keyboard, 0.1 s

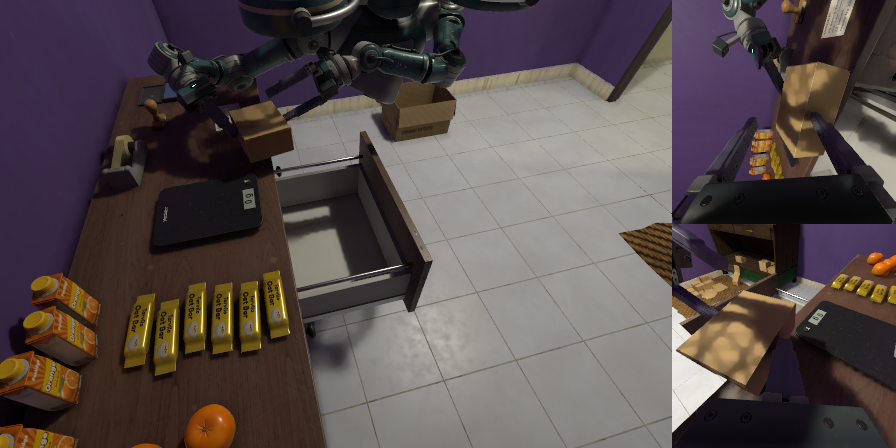R -253 459 666, 68 49 -55, -67 8 -74, 0. L -140 417 701, -89 31 -34, 19 92 34, 80. Camera 1343, -2 77 64, 100 2 0

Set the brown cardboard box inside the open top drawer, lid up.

R> d16 f3 s9 q2 l1 L> d14 f3 s7 i1 q1 l2
